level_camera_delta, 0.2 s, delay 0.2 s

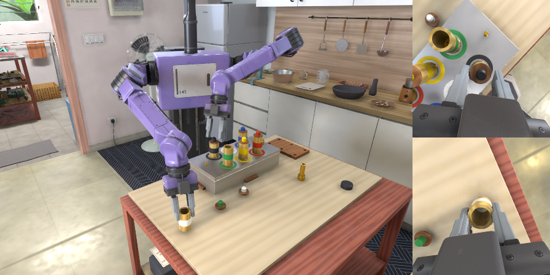R -71 561 674, 10 97 -24, -93 0 -37, 36. L 29 453 1006, -13 93 -35, -94 0 34, 39. Base. Camera 634, 0 42 91, 100 1 0

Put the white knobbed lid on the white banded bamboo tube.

R525429560501488500490 L545469429510502496500 B500500500
